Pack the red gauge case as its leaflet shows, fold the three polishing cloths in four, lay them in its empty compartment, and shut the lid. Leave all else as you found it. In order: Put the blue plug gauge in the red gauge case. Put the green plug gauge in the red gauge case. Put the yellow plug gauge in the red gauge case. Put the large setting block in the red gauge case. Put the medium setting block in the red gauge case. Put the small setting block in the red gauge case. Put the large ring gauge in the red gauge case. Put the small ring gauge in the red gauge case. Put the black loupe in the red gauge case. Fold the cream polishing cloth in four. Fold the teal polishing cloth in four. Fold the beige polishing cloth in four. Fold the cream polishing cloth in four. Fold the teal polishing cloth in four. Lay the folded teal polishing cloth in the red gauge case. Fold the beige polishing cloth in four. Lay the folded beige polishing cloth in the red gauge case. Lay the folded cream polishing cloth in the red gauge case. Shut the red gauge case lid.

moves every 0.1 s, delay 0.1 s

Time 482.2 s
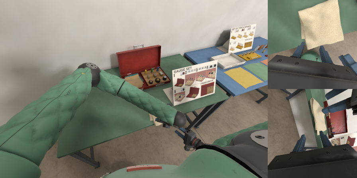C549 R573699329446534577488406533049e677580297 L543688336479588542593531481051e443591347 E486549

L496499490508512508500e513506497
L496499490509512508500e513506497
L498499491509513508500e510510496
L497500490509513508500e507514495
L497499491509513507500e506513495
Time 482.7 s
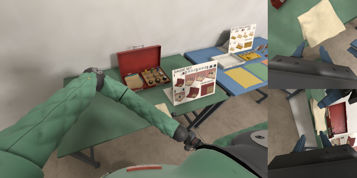C549 R573699329446534577488406533049e677580297 L542688332479577560581548467051e448596346 E486549

L497499490508513507500e504513495
L497500490508512508500e505513495
L497501491509512508497e505514494
L498502492509512508500e504514494
L498503492509513508497e503512495
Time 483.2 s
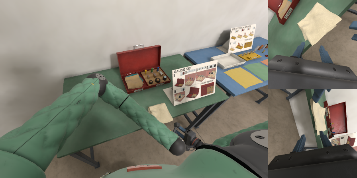C549 R573699329446534577488406533049e677580297 L541689327485563576564565458048e449603343 E486549

L498504493508513507500e502510496
L497505493508513507500e501511495
L497505493509513508500e501510495
L498505492509513508500e502510495
L498505492508513507500e501509496
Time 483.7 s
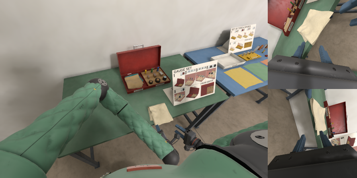C549 R573700329446534577488406533049e677581297 L540692324497549587543579457048e450609340 E486549

L498505492508512507500e499509496
R498498501 L499505494509512508500e499508496
R496498503 L499506496509513508500e498507497
R494497505501500500500 L500507500508512507500e495506498
R491496508 L500507504507511506500e492506498
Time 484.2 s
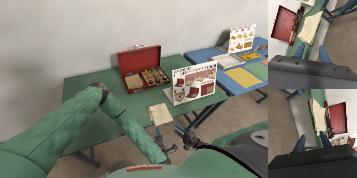C549 R571699331446533577488406533049e676581298 L540696322512536593521590462048e448613339 E486549

R489496512 L501506508506509505500e488506498
R488497514 L501504512505507504500e485507497
R489497514 L501502516503504502500e481508497
R490498515 L501501518501502501500e477510496
R490498515 L501499519e476512494
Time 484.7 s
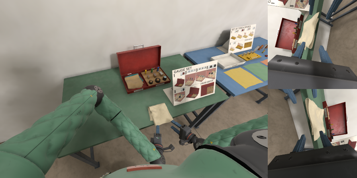C549 R566698339446533577488406532049e675583301 L541698330520530593511594467048e439617337 E486549

R490498515 L501498518e477512493
R490499513 L501499516e479514491
R492499511 L500499513e481514491
R495498508 L500499510e485512492
R496498505 L500498506e489510493
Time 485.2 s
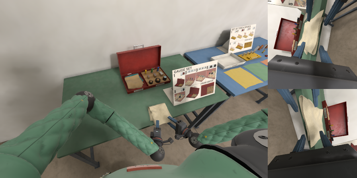C549 R562698346446533577489406532049e673584304 L541698338520530593511594467048e428625332 E486549

L500498502e495505496
hold
hold
hold
R499498499501500500497 L499498499500500500497e497504498
R499497499 L499497499501500500494e494508495
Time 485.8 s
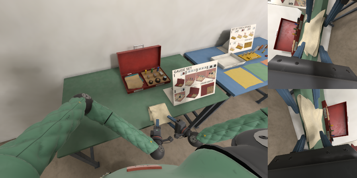C549 R562698346446533577489406532049e673585304 L542698339520530593511594467048e426627331 E486549

R500496499500500500496 L499496498e493509493
R500496498500500500492 L499495498501501500495e493508493
R500496497 L500496498e493509492
R500497497500499500494 L500497497500500500495e494511491
R500497497 L500497497e495511492
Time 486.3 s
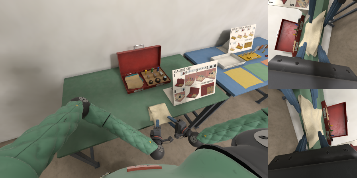C549 R562697346446533577489406532032e674584304 L542697339521530593511594468033e421632326 E486549

R500497497500500500494 L500497497500500500494e495511492
R500497497 L500498497
R500498497500500500495 L500498498501500499495
L500499498
R499500498 L500500498500500500500
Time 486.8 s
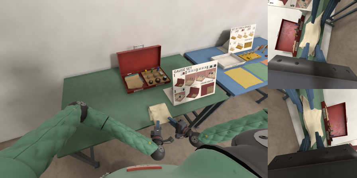C549 R562696345445533577489406532021e674583303 L542696338521529593511594468021e420635324 E486549

hold
hold
L499499499
R500499499500500500497 L499499498500500500497
hold
hold
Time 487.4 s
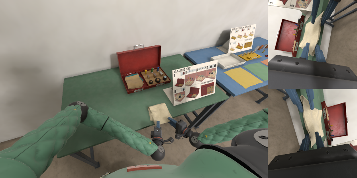C549 R562697345445533577489406532021e674583303 L542697338521530593511594468018e420635324 E486549

hold
hold
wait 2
R499498498501500500494 L499499499500500500493
hold
R499499499
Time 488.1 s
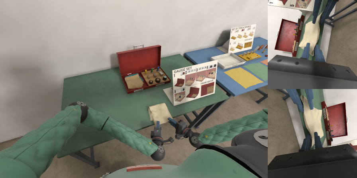C549 R562697345445532577489406532012e674583303 L542697338520530593511594468011e420635324 E486549

hold
R499498499500500500495 L500498499501500500495
hold
R500499499500500500497 L499499499500500500497
L499499499
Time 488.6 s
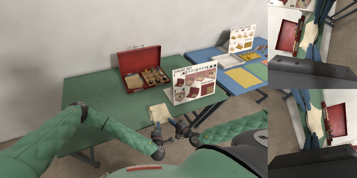C549 R562697345445532577489406532003e674583303 L542697338520529593511594468003e420635324 E486549

hold
R499498499
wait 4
R499496499498500499500 L499496500498500499500
R498492500496500498500 L498492501496500498500
R497487502493500497500 L497487502493500497500
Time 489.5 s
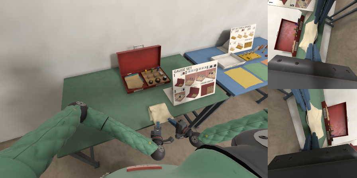C549 R562696345446536576488407535003e675582302 L542696338521532592512593465003e418634324 E486549

R496483504490501496500 L496483503490500496500
R496478506487501496500 L496478506488500495500e483486507
R495475507485500495500 L495475507486500494500e481483508
R494475508485500495500 L494475508485500494500
R493475510486500495500 L493475509485500495500
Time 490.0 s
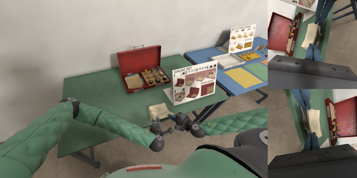C549 R560685349450557565481419556003e679570297 L540685342524551583520581445003e408628327 E486549

R493476510487500495500 L494477510487500495500
R494477510487500496500 L494478510488500495500e483483506
R494478510487500496500 L493478510488501496500
R493478511487500496500 L492478511487501496500
R492479511488500495500 L492478512487500496500
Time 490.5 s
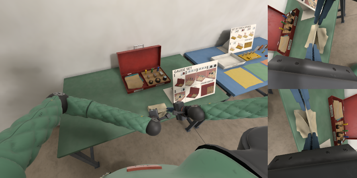C549 R557673355455574550475436573003e681563295 L537673348530567568525563427003e397619329 E486549

R491478513487501495500 L491478513487500495500
R490478513486501495500 L491477514487500495500
R490477514486500495500 L490477515487500495500e483477505
R490477515486500496500 L490476515487500495500
R490479514488500496500 L490478515488500496500
